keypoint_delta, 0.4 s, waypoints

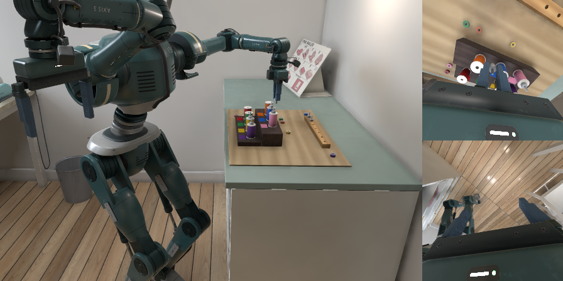R -284 229 621, 0 100 0, -59 0 -81, 110. L 273 419 1406, 1 100 0, 15 0 -99, 16. Base. Camera 568, 0 40 92, 100 0 0

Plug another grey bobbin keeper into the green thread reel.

R500500500 L415511499497500504498500494 B500500500
